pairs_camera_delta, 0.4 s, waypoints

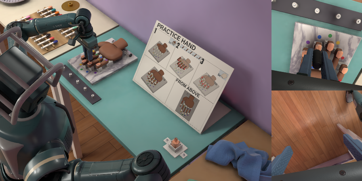R -77 549 998, 3 70 72, -41 -64 65, 110. L -213 -155 1776, 2 69 72, -63 -55 55, 18. Base. Camera 2045, -3 -70 -72

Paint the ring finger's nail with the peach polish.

R: position x=+0 y=+0 z=+0 | L: position x=-5 y=+5 z=-1 rotation rx=-0.1 ry=+0.0 rz=+0.0 grip=-10 | base forward=+0 left=+0 turn_left=+0.0
